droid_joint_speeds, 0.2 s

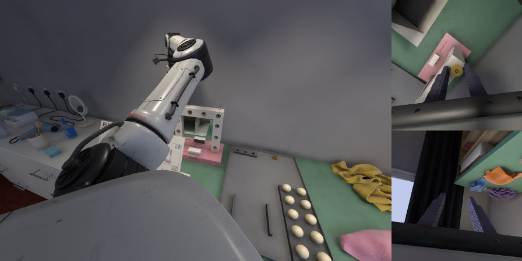R joints 103 56 -114 133 -151 93 -72, 527 -310 234, 78 -38 -50, 44 90 0, 56. L joints 119 34 85 48 64 97 99, 309 724 310, 0 0 -100, -7 100 0, 37. Torso joints 398. Base. Head 65 33. Camera 108 81 567, 35 76 -55, 91 -42 0

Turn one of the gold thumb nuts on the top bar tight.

[0.00, 0.00, 0.00, 0.00, 0.00, 0.00, 0.00, 0.56, -0.12, 0.00, -0.16, 0.02, 0.22, 0.08, 1.95, 0.71, 0.000, 0.000, 0.000, 0.00, 0.00, 0.00]
